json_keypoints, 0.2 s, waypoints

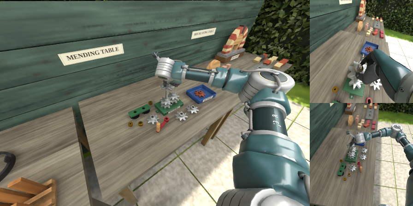R 626 -329 209, 46 5 -88, 15 -99 3, 13, tips 16 26 124, 16 65 125, 7 45 63, -10 43 56, -22 42 51. Base. Head -23 42. Camera 131 -37 576, 68 -28 -68, -39 -92 0
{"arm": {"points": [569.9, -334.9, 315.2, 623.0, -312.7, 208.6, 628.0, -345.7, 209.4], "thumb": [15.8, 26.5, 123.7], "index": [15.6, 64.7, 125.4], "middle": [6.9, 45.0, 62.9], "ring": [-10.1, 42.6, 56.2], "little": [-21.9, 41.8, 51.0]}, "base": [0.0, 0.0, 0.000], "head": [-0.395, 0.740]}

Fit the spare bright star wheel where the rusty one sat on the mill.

{"arm": {"points": [570.5, -334.7, 259.2, 624.7, -318.5, 152.8, 627.8, -339.0, 153.4], "thumb": [18.9, 59.1, 111.0], "index": [21.2, 31.4, 110.3], "middle": [6.9, 45.1, 62.9], "ring": [-10.2, 42.8, 56.1], "little": [-21.2, 40.9, 51.7]}, "base": [0.6, -0.3, 0.000]}
